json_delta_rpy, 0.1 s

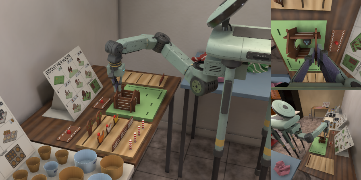R 667 117 131, 0 -18 -98, 100 3 -1, 6. Base. Camera 57 1610 926, 29 -85 -45, -95 -33 1

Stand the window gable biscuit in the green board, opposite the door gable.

{"arm": {"position": {"x": 0.2, "y": -0.3, "z": -4.9}, "grip": 0.07}}
